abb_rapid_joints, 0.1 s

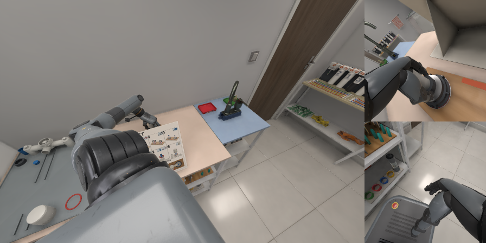R joints -15 13 -32 52 -148 16 -162, 190 -65 578, -37 37 -85, 90 -9 -43, 96, tips 17 -13 122, 29 106 123, 6 107 125, -18 107 121. L joints -27 58 24 69 105 -75 -92, 256 651 902, 1 0 -100, -73 68 0, 41, tips 18 -18 123, 26 -75 124, 6 -76 124, -13 -40 64. Torso joints 808. Base. Head 54 46. Camera 97 65 1564, 41 56 -72, 81 -59 0
T_ROB_R: MoveAbsJ [-14.5,12.8,-32.5,52.4,-148.5,15.9,-162.3], vmax, fine, tool0;
T_ROB_R: g_MoveTo 96.0;
T_ROB_R: Set_thumb [16.9,-12.7,121.9];
T_ROB_R: Set_index [29.1,106.0,123.5];
T_ROB_R: Set_middle [5.6,107.1,124.6];
T_ROB_R: Set_ring [-18.0,106.9,121.1];
T_ROB_L: MoveAbsJ [-27.0,58.3,24.5,69.4,104.5,-74.7,-92.2], vmax, fine, tool0;
T_ROB_L: g_MoveTo 41.2;
T_ROB_L: Set_thumb [17.6,-17.8,123.3];
T_ROB_L: Set_index [26.1,-75.1,124.3];
T_ROB_L: Set_middle [5.6,-75.8,123.9];
T_ROB_L: Set_ring [-13.2,-40.3,63.7];
Set_torso [807.7];
Set_base [0.0,0.0,0.0];
Set_head [54.0,45.8];

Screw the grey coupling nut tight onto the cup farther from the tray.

T_ROB_R: MoveAbsJ [-14.5,12.7,-32.3,52.4,-148.7,16.1,-162.3], vmax, fine, tool0;
T_ROB_R: Set_thumb [16.8,-12.7,121.9];
T_ROB_R: Set_index [29.1,105.9,123.5];
T_ROB_R: Set_middle [5.6,107.0,124.6];
T_ROB_R: Set_ring [-18.0,106.8,121.1];
T_ROB_L: MoveAbsJ [-13.8,61.7,15.8,55.8,101.6,-89.9,-114.1], vmax, fine, tool0;
T_ROB_L: g_MoveTo 26.6;
T_ROB_L: Set_thumb [17.6,-39.8,118.3];
T_ROB_L: Set_index [25.1,-64.1,122.3];
T_ROB_L: Set_middle [5.6,-64.8,120.9];
T_ROB_L: Set_ring [-13.2,-40.3,61.3];
Set_head [53.9,45.8];
